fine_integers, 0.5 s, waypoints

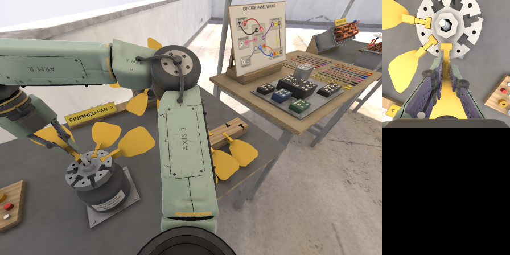R 543 326 220, 6 -15 -99, -79 60 -14, 13. Base. Camera 239 -6 559, 72 -5 -69, -7 -100 0
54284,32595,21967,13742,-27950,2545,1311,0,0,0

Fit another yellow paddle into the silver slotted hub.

54022,32577,21604,13649,-27698,2420,727,4,2,0
